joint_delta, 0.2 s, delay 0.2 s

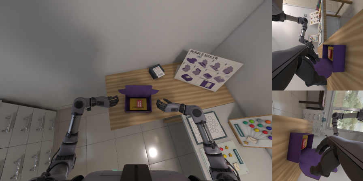R joints -17 34 119 93 -62 -135, 389 -197 166, 74 45 -51, -49 87 6, 48, tips 15 15 124, 23 78 126, 5 78 125, -14 79 122, -35 79 109. L joints -7 26 115 87 -77 -120, 410 177 166, 60 -48 -64, 49 85 -18, 49, tips 15 -15 125, 23 -78 126, 5 -79 125, -14 -79 122, -35 -79 109. Torso joints 569. Base. Head 0 69. Camera 216 0 856, 36 0 -93, 0 -100 0

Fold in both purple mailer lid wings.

R598490398589415360501t500501500i500499499m500500500r500500500l500500500 L511515470575519302501t500500500i500500500m500500500r500500500l500500500 B500500500 E500500
